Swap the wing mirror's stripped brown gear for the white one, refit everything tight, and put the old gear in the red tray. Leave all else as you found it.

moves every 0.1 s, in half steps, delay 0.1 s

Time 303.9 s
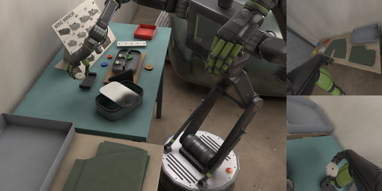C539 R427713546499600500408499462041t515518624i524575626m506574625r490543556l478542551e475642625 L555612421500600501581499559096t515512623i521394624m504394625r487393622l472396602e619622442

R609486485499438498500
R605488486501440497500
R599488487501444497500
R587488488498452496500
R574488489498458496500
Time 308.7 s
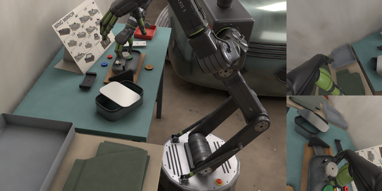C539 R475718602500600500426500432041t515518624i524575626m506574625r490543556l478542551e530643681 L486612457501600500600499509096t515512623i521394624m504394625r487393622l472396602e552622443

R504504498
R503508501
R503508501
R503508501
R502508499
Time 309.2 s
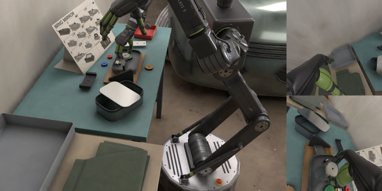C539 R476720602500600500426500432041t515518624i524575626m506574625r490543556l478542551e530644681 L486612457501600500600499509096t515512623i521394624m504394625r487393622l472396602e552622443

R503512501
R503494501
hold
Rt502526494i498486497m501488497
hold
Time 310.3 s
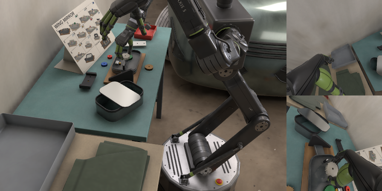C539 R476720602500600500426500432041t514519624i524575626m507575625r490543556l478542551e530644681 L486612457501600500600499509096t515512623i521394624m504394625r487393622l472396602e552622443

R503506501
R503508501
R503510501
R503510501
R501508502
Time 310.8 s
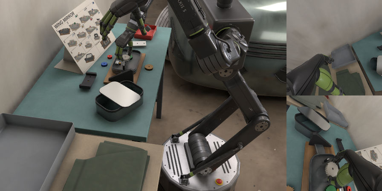C539 R476723602500600500427500432041t514519624i524575626m507575625r490543556l478542551e529645680 L486612457501600500600499509096t515512623i521394624m504394625r487393622l472396602e552622443

R501508502
R503508501
R503508501t504526494
R503508501
R503508501
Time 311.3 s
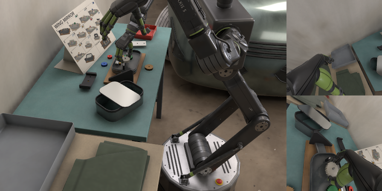C539 R476725602500600500426500432041t515519624i524575626m507575625r490543556l478542551e528647680 L486612457501600500600499509096t515512623i521394624m504394625r487393622l472396602e552622443

R503508501
R503510501
R503510501
R503508501
R503508501
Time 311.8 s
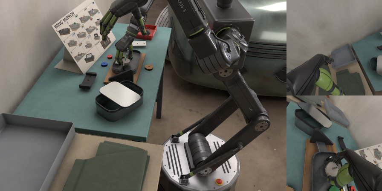C539 R475728602500600500426500432041t515519624i524575626m507575625r490543556l478542551e528648680 L486612457501600500600499509096t515512623i521394624m504394625r487393622l472396602e552622443

R503508501
R503508501
R503508501
R503510501
R503510501
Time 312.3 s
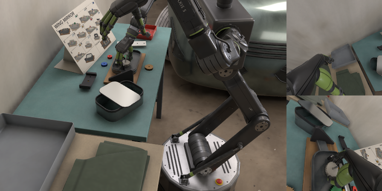C539 R475731602500600500426500432041t515519624i524575626m507575625r490543556l478542551e527650679 L486612457501600500600499509096t515512623i521394624m504394625r487393622l472396602e552622443

R503508501
R503508501
R503506501
R503498501
hold
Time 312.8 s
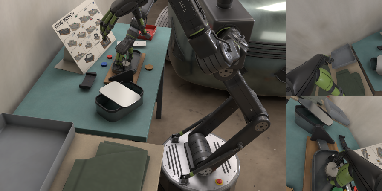C539 R475733602500600500426499432041t515518624i524575625m507574625r490543556l478542551e527651679 L486611457501600500600499509096t515512623i521394624m504394625r487393622l472396602e552622443

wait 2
R503498501
hold
Rt501517497i499491499m499492498
Rt500504500i500498500m500498500
Rt500498500i500501500m500501500
Rt500497500i500503500m501504500
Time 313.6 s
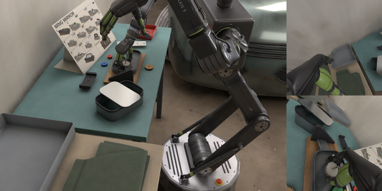C539 R475733602500600500426500432043t515517625i524576626m507575626r490543556l478542551e527651679 L486612457501600500600499509096t515512623i521394624m504394625r487393622l472396602e552622443

Rt500494500i500506500m500506500r500499501l500500501
Ri500507500m500507500r500498503l500498504
Rt500497500i500504500r500496505l500499503
Ri500500499m499504500r500498506l501498505
Ri500499500l501500503
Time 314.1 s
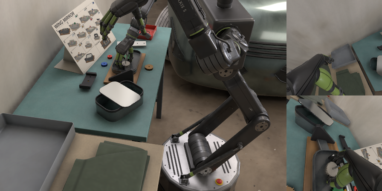C539 R476733602500600500426500432056t515512625i524583626m507582625r490540560l478541554e527651679 L486612457501600500600499509096t515512623i521394624m504394625r487393622l472396602e552622443

Rt500501500l500500503
Rr500500502l500500502
Rm500500499r500500502
Rm500499500r500500502l500500501
R503492501t500498500i500501500m501500500r500500502l501500501
R503476501
R503458501
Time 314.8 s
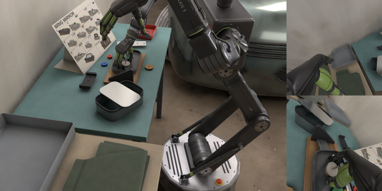C539 R476732602500600500426500432055t515512625i524582626m506583625r490540565l478540558e527650679 L486612457501600500600499509096t515512623i521394624m504394625r487393622l472396602e552622443

R502442499l500499501
R500434500500502500500m499499500
R496430502500508500500
R491440504500524500500t500505500i500495500m500495500
R474462511500554500500m500495500
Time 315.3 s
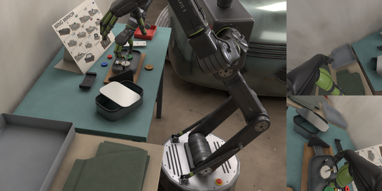C539 R475716602500600500423500436057t515511625i524582626m506583625r490540566l479539559e531644681 L486612458501600500600499509096t515512623i521394624m504394625r487393622l472396602e552622443

R461484515500580500500i500495500m500495500
R455494513500592500500t500504500i500496500m500496500
R454498514502596499500m500498500
R454498514503596501500t500500499
R454498514503596501500t500501500m500499500
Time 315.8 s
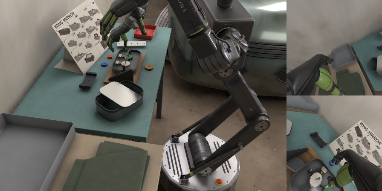C539 R465712606501600499400501498044t515517625i524576626m506576625r490540566l479539559e522644674 L486612458501600500600499509096t515512623i521394624m504394625r487393622l472396602e552622443

R456498515503594501500t500501500
R456500515503594501500e446498421
R456500515503596501500e450498417
R456504515502594499500
R460520513502586499500
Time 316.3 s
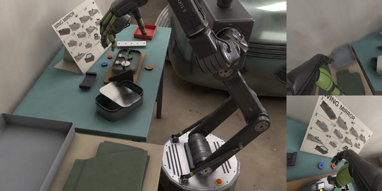C539 R453712610500600499436500577042t515518625i524575626m506575625r490540566l479539559e507644655 L486612457501600500600499509096t515512623i521394624m504394625r487393622l472396602e552622443

R468538512503572501500
R482552508501544502500
R493560505500520500500
R500558504
R501548502
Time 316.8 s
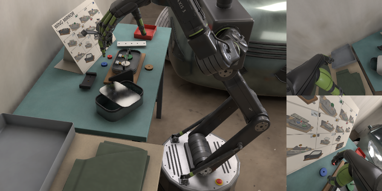C539 R445723612501600500485500599042t515518625i524575626m506575625r490540566l479539559e500653640 L486612457501600500600499509096t515512623i521394624m504394625r487393622l472396602e552622443

R501532502
R501518502
R503510501
R503504501
hold
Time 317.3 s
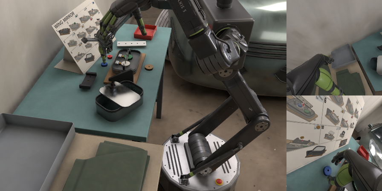C539 R445732612501600500485500599042t515518625i524575626m506575625r490540566l479539559e500658638 L486612457501600500600499509096t515512623i521394624m504394625r487393622l472396602e552622443

hold
R501510502499500503500
R501522502
R501528502
R501526502500502500500t500505500i500494500m500495500
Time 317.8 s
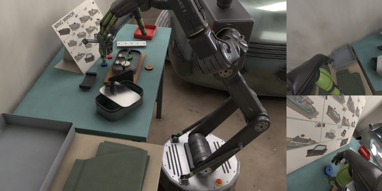C539 R445735612499600500485500599042t515518625i524575626m506575625r490540566l479539559e500659637 L486612457501600500600499509096t515512623i521394624m504394625r487393622l472396602e552622443

R501522502
R503516501t500505500i500494500m500495500
R503508501t500505500i500493500m500495500
Rt500504500i500493500m500495500
Rt500501500i500498500m500499500
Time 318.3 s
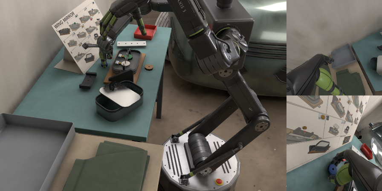C539 R445740611500600500486500599031t515523625i524568626m506569625r490540566l479539559e500663636 L486612457501600500600499509096t515512623i521394624m504394625r487393622l472396602e552622443

Rt501510498i499495499m500497499r500500499l500500499
Rt501519495i498492497m500494497r500500497l501500497
Rt502525492i498488496m499490496
R502496504t502523493r500500497l501501497
R503480503t502523493i498486496m500488496r500500497l501501497
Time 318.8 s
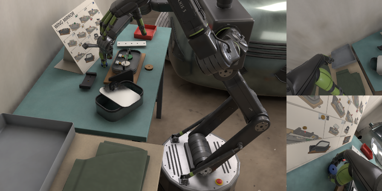C539 R445740611499600500486500599027t515525624i524567626m506568625r490540564l479539557e500663636 L486612457501600500600499509096t515512623i521394624m504394625r487393622l472396602e552622443

R503460503m500488496
R501442502r500500497l500500498
R501432502
R503428501r500501497l500500498
R505430502500496500500
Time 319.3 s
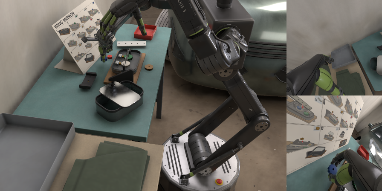C539 R445729611499600500486500599027t515525624i524566626m506568625r490540560l479540554e500657638 L486612457501600500600499509096t515512623i521394624m504394625r487393622l472396602e552622443

R515432500500484500500
R531438495500468500500r500501498l500501499
R552458488500444500500
R572480484500420500500
R581494482499408498500r499501499l500501499
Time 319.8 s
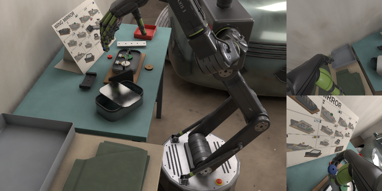C539 R451713610499600500462500592027t515525624i524566626m506568625r490541557l479541552e504646648 L486612457501600500600499509096t515512623i521394624m504394625r487393622l472396602e552622443

R582498479499408498500
R576500479499416498500
R568502481500426500500
R553512486500442500500e531500541
R537520490499458498500
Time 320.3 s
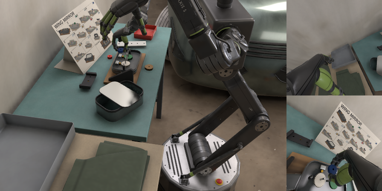C539 R471713604499600500407499537027t515525624i524566626m506568625r490542556l478542551e515643666 L486612457501600500600499509096t515512623i521394624m504394625r487393622l472396602e552622443

R520522496497478499500
R509520500497492499500
R503512503
R501506502
hold
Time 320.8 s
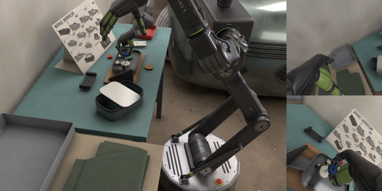C539 R476718603499600500401500517027t515525624i524566626m506568625r490542556l478542551e518645670 L486612457501600500600499509096t515512623i521394624m504394625r487393622l472396602e552622443

R503500501
hold
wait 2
R501498497
R499498494
R500502496
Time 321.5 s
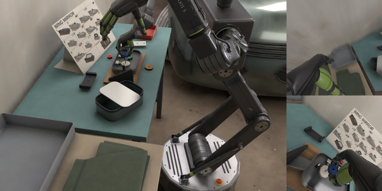C539 R476719602500600499402500517027t515525624i524566626m506568625r490542556l478542551e518646670 L486612457501600500600499509096t515512623i521394624m504394625r487393622l472396602e552622443

R502506499
R503508501
R501508502
R501510502
R503498501
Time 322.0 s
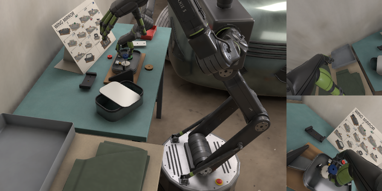C539 R476720602499600499402500517027t515525624i524566626m506567625r490542556l478542551e517646669 L486612457501600500600499509096t515512623i521394624m504394625r487393622l472396602e552622443

hold
hold
hold
hold
hold
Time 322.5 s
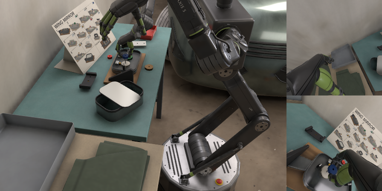C539 R476720601499600499402500517027t515525624i524566626m506567625r490542556l478542551e517646669 L486612457501600500600499509096t515512623i521394624m504394625r487393622l472396602e552622443

R501498502502500499500
hold
R501500502
R501502502
R501506502
